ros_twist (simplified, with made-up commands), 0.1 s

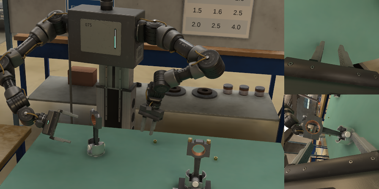R 484 -1 121, -18 96 -21, 56 -8 -83, 106. L 291 298 71, 15 -15 -98, -23 -97 11, 38. Camera 1977 725 969, -89 -24 -38, -28 96 4

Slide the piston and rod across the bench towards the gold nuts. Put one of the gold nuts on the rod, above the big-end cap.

right_twist: {linear: {x: -0.014, y: 0.054, z: -0.048}, angular: {x: -0.15, y: -1.22, z: 0.59}}
right_gripper: {position: 0.106}
left_twist: {linear: {x: -0.067, y: 0.095, z: 0.010}, angular: {x: 0.40, y: 0.36, z: 0.30}}
left_gripper: {position: 0.038}
